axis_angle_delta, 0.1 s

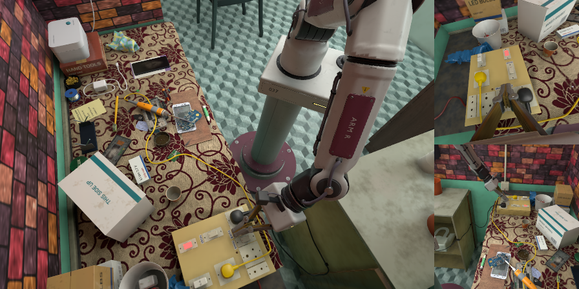R 661 16 88, 46 -45 -77, -71 -71 -1, 0. Camera 796 3 743, -47 -20 -86, -41 91 1

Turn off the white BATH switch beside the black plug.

position: 1.6 -3.7 1.0; rotation: -0.17 0.49 0.85 0.5
